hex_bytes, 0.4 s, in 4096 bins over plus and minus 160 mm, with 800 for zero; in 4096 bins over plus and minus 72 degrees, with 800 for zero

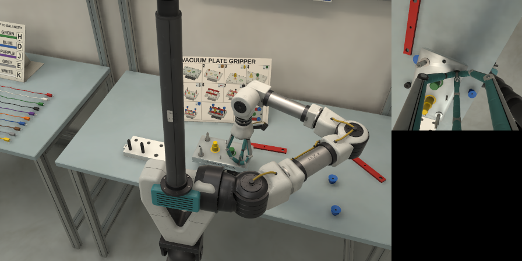R 146 1143 1046, -1 100 -2, -43 -2 -90, 7, tips 0 -10 199, 10 6 199, -7 4 200. Base. Camera 1246, -2 68 73, 100 2 0

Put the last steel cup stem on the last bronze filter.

8008027F97FE7FE7FFF1780076C8278A786183D75886C83F800800800
